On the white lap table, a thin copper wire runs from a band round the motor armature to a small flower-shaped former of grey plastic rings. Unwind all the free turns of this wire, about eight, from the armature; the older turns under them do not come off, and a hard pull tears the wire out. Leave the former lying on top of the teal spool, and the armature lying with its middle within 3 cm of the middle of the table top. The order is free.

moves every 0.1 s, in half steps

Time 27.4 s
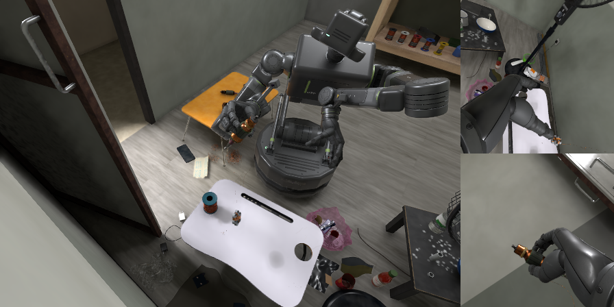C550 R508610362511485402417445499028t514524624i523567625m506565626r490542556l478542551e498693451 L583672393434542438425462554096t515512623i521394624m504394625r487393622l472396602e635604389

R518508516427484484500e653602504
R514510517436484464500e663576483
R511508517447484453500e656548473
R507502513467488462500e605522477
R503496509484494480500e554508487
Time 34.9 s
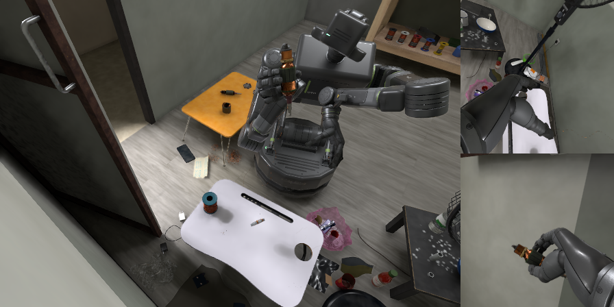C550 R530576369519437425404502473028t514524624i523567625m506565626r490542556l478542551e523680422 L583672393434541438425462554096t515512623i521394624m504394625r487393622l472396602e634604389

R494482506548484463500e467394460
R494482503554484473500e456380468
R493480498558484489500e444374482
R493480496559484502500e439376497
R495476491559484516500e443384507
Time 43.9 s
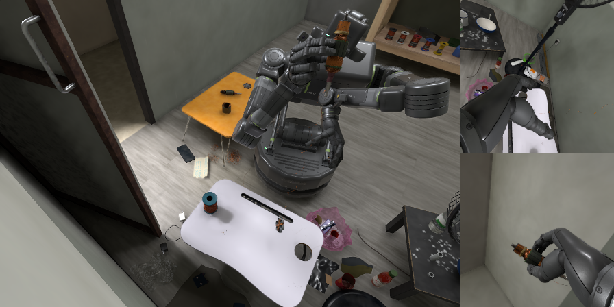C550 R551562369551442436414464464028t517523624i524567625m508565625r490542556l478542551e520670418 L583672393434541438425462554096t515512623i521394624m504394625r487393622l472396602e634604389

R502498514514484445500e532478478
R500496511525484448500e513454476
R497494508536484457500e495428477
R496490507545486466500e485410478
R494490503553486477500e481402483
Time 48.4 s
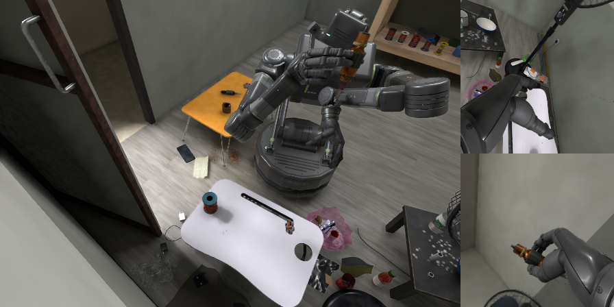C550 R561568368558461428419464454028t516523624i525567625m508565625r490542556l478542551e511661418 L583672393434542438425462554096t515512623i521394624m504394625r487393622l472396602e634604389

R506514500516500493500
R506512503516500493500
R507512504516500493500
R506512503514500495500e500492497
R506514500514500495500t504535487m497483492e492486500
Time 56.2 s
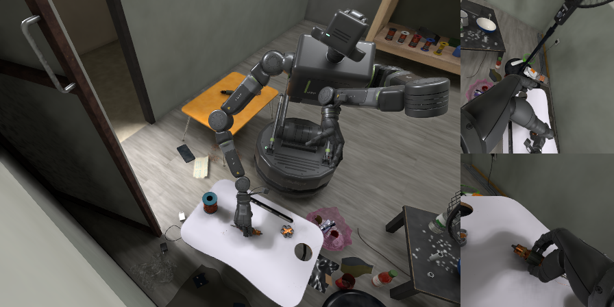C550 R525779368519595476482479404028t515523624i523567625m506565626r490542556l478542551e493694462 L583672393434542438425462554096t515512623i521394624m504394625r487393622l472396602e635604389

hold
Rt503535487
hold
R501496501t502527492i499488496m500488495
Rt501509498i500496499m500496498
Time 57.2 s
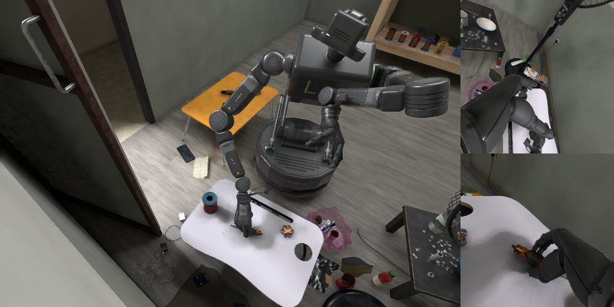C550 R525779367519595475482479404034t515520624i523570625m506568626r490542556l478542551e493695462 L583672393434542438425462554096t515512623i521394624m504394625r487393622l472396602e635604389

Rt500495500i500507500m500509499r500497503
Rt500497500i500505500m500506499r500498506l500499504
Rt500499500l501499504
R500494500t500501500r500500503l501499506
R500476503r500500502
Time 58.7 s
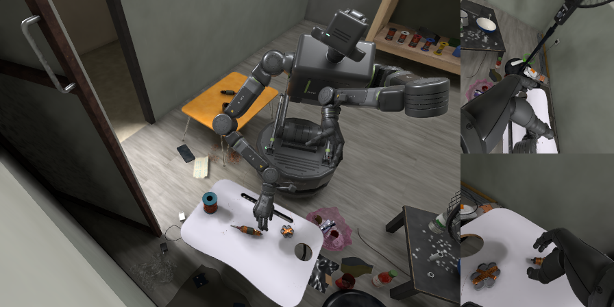C550 R546763369516596475445488417044t515517624i523576625m506576625r490540566l478539559e498697456 L583672393434542438425462554096t515512623i521394624m504394625r487393622l472396602e635604389

R572506500506538494500e583540468
R572514500507540493500e589538468
R572518500507540493500
R571518499507538493500
R566516500506536494500
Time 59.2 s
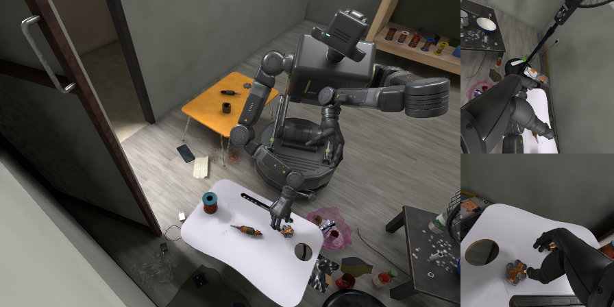C550 R563767369514596476421496438044t515517624i523576625m506576625r490540566l478539559e519705449 L583672393434542438425462554096t515512623i521394624m504394625r487393622l472396602e635604389

R557514501506530497500
R544510503504524499500
R524506502
R510500502501506499500
hold
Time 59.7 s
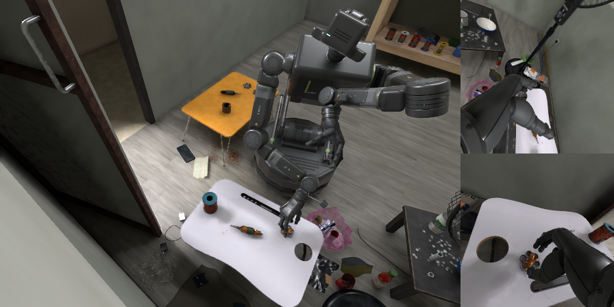C550 R571769369512597477412499452044t515517624i523576625m506576625r490540566l478539559e532708446 L583672393434541438425462554096t515512623i521394624m504394625r487393622l472396602e635604389

hold
R500498500
Rt500499500i500501500
Rt500493501i499509501m500491497
Rt500483501i496519501m499475479
Rt500476499i493524499m500470459
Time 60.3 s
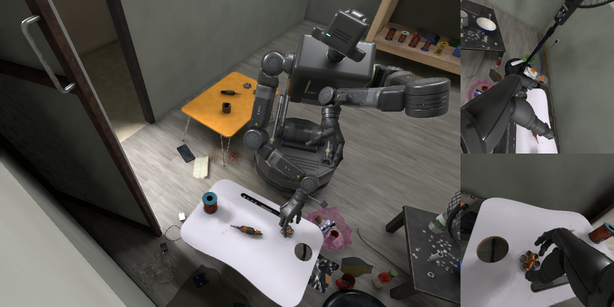C550 R572769369512597477412500452053t515506626i521591627m505556611r490540566l478539559e532708446 L583672393434541438425462554096t515512623i521394624m504394625r487393622l472396602e635604389

Rt501478498i494519497m501480461
Ri496510497m501493476
Rm501499489
hold
Rm500501497
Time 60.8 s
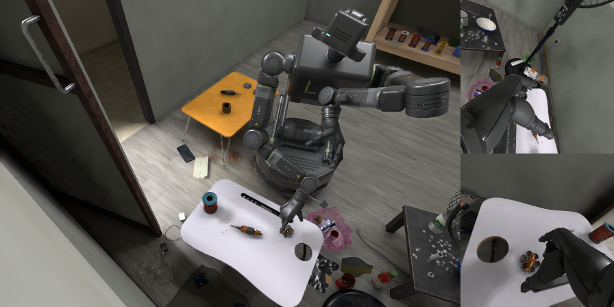C550 R572769369512597477412500452071t516488623i515604624m506544575r490540566l478539559e532708446 L583672393434541438425462554096t515512623i521394624m504394625r487393622l472396602e635604389

hold
Rm500500499
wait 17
R496520498500498500500t499505501i499499500
R490542495500496500500t499511501i499493501e504500499
R489556497t500514501i500489501e509500497
R494548497t500505501i500498500
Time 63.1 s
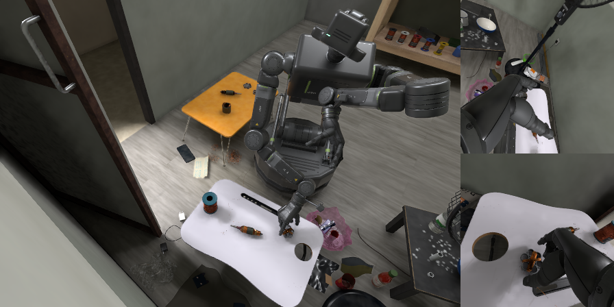C550 R570777368512597478413500451053t515500624i515593627m506544574r490540566l478539559e533708446 L583672393434542438425462554096t515512623i521394624m504394625r487393622l472396602e635604389

R500536500t500514502i501488501m500500497r500501498l500500498
R499524501t500502500i500502499m499500500r500501500l501500500
R499510501t500500499i500501499m500500501r500500501
R500502500i500504498l500500501
hold
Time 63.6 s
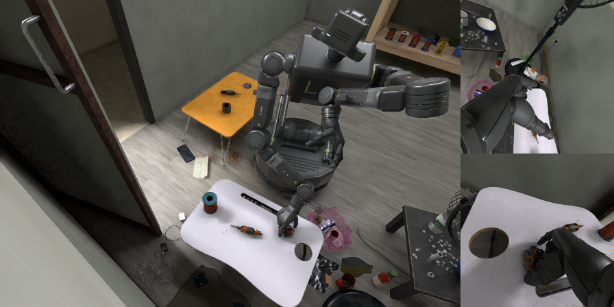C550 R570782368512597478413500451050t515503625i515592625m506544574r490540566l479539559e535708446 L583672393434541438425462554096t515512623i521394624m504394625r487393622l472396602e635604389

R500498500t500514500i500487501m500500498r500500498l500500499
Rt499500500i500498500m499500500r500500499l501500500
Rt500498500m500500501
Rt499493499m500500501r500500501l500500501
Ri500502500
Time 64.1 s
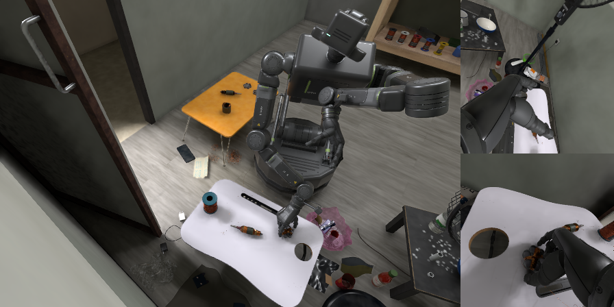C550 R570782368512597478413500451049t515503624i515590625m506543575r490540566l479539560e535708446 L583672393434542438425462554096t515512623i521394624m504394625r487393622l472396602e635604389

Rt499497500
hold
Rt500504500i500498500
Ri500496500
Rt500505500i500496500
Rt500505500i500496500
Rt500506500i500496500
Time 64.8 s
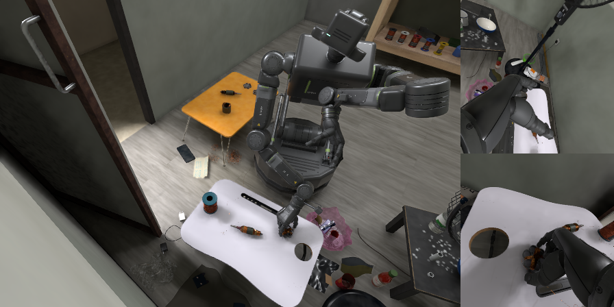C550 R570782368512597478413500451043t515506624i515585626m506544574r490540566l479539560e535708446 L583672393434541438425462554096t515512623i521394624m504394625r487393622l472396602e635604389

Ri500496500
Rt500505500i500496500
Rt500505500i500495500
Rt500505500i500495500
Ri500495500
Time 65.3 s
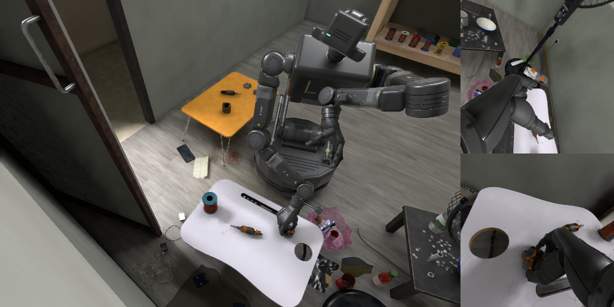C550 R570782368512597478413500451034t515512624i515579626m506544574r490540566l479539560e535708446 L583672393434541438425462554096t515512623i521394624m504394625r487393622l472396602e635604389

Rt500504500i500495500
Rt500502500i500498500
Rt500507500i500493499m500500498r500500499l500500499
Rt500512499i501488498m500500497r500500497l500500497
Rt500513499i501487498m500500497l501500497
R500494500m500500497r500500497
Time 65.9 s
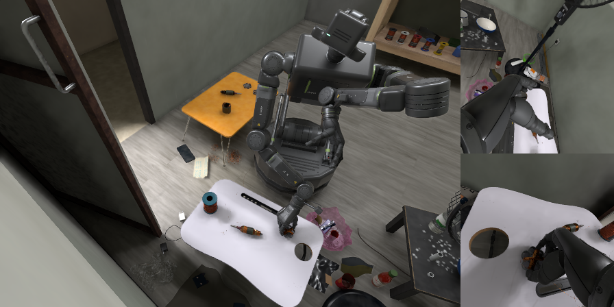C550 R570782368512597478413500451032t515513624i515576625m506544571r490540563l479539557e535708446 L583672393434541438425462554096t515512623i521394624m504394625r487393622l472396602e635604389

R500488500t500513498m500500497r500500497l501501498
R500480500m500500497r500500497l501500498
R500470500m500500497r500500497l500500498
R500454503t501513499m500500497r500500497l500500498
R494440503
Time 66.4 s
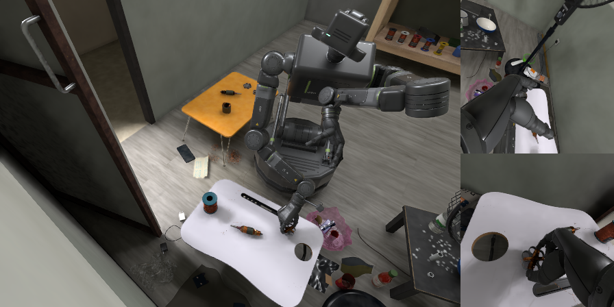C550 R570775368512597478413500451032t515513624i515576625m506544566r490540559l479540554e533708447 L583672393434541438425462554096t515512623i521394624m504394625r487393622l472396602e635604389

R473428512500504500500m500500497r500501498l500501498e452490504
R446426521500508500500e433488514
R423430532500510500500e420488523
R414438535500512500500i502487498m500501498r499501499l500501499e423488532
R411446537500512500500e426488535
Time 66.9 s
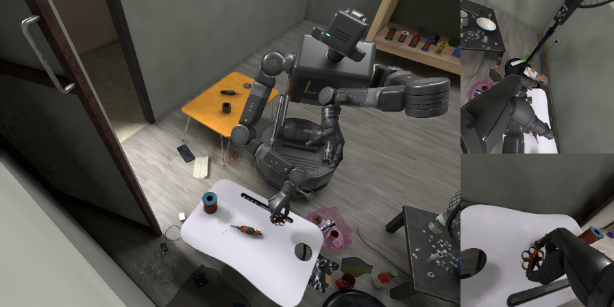C550 R555759374511597476410500457032t515513624i515576625m506544563r490541557l479541552e518706451 L583672393434541438425462554096t515512623i521394624m504394625r487393622l472396602e635604389

R408450537500514500500e428484538
R406454537500514500500r500501499e428480541
R406454537500514500500e431476541
R406458537500514500500e432474542
R403464540500514500500e434472546
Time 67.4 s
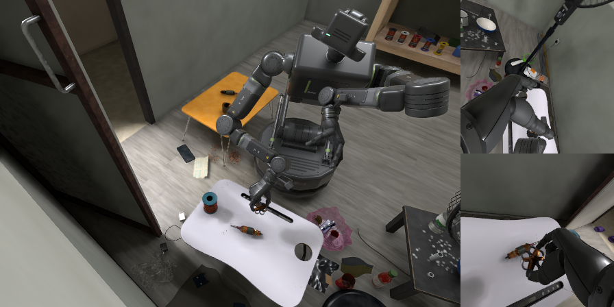C550 R533749383509597475406500467033t515513624i516576625m506545562r490542556l478541551e501701460 L583672393434542438425462554096t515512623i521394624m504394625r487393622l472396602e635604389

R400472540500514500500e436470552
R398482541501512501500e441466554
R397492540500512503500e445464555
R398500541500512500500e449464557
R397504540500512500500e452462557
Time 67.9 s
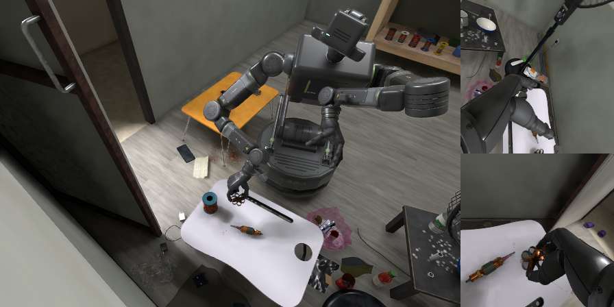C550 R508747392506597475403500477033t515513624i516576625m506545562r490542556l478541551e487693474 L583672393434542438425462554096t515512623i521394624m504394625r487393622l472396602e635604389

R398506541500512500500e458460554
R400504540500512503500e462458550
R403504540500512500500e466458546
R418504533500510500500e472464537
R436502525500508500500
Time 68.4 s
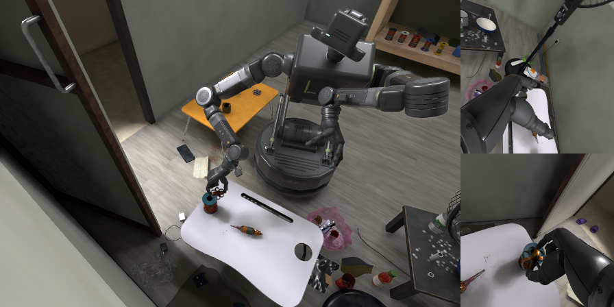C550 R486749401504597474401500486033t515513624i516576625m506545562r490542556l478541551e478683485 L583672393434542438425462554096t515512623i521394624m504394625r487393622l472396602e635604389

R464500515
hold
hold
hold
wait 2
R487506495
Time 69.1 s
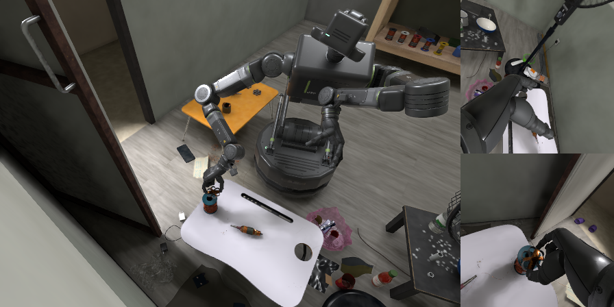C550 R483749402503597474401500487033t515513624i516576625m506545562r490542556l478541551e476681487 L583672393434542438425462554096t515512623i521394624m504394625r487393622l472396602e635604389

R473518489
R472530488
R482534492
R492530497
R497520500
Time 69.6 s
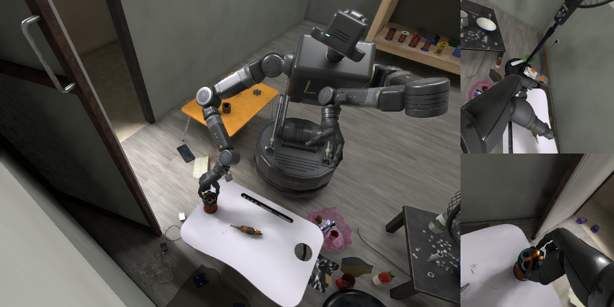C550 R478756400503597474401500487033t515513624i516576625m506545562r490542556l478541551e478683486 L583672393434542438425462554096t515512623i521394624m504394625r487393622l472396602e635604389

R500508500
hold
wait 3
R501498501t501512499i501489499m500500501
R501500501t500506500i500497500m500499505r500499502l500500502
Rt500499500i499505500m500498508r500498507l500499503
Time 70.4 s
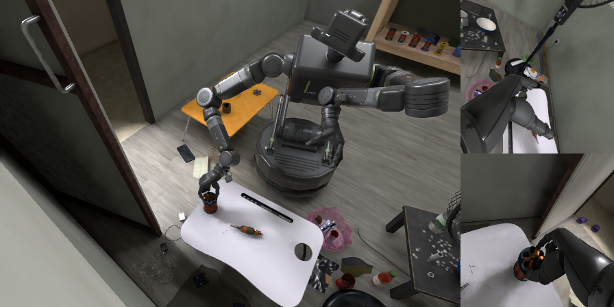C550 R478758400503597474401500487033t515513625i515578626m506544566r490541558l478541552e478684486 L583672393434542438425462554096t515512623i521394624m504394625r487393622l472396602e635604389

R503494500t500496500i499507500m500500506r500499505l501498507
R503476500t500496500i500507500m500500506
R501454501i500504500m500500505r500500502
R500428503494500500500i500501500r500500502l500500502e479464509
R501410504489500500500i500499500r500500502
